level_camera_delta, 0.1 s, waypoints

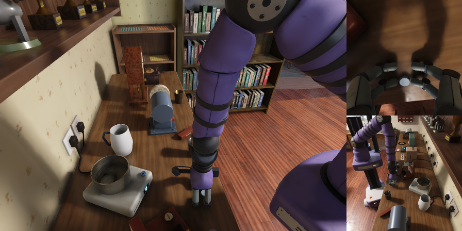R 82 578 362, 0 100 0, 1 0 100, 25, tips 18 -20 130, 18 21 130, -18 21 130, -18 -21 130. Camera 575, -1 56 83, 100 1 0

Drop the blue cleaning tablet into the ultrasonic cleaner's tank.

R500501500500500500493t500503500i500495500m500496500r500503500
